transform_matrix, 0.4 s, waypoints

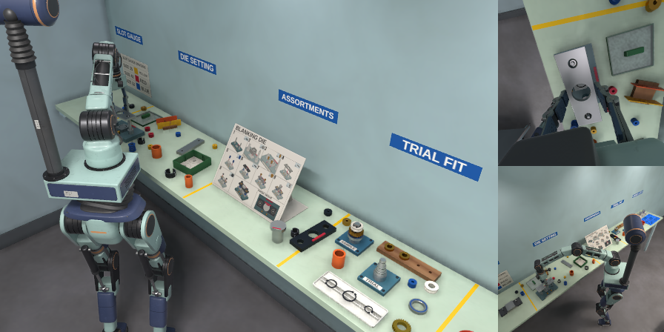R 665 192 133, 0 1 -100, 81 -58 0, 61. Base. Camera -1301 -688 1089, 84 9 -53, 11 -99 0
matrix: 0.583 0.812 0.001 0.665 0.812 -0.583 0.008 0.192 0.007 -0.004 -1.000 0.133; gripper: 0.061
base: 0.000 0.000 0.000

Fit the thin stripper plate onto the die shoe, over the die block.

matrix: 0.583 0.812 0.002 0.664 0.812 -0.583 0.008 0.192 0.007 -0.003 -1.000 0.096; gripper: 0.052
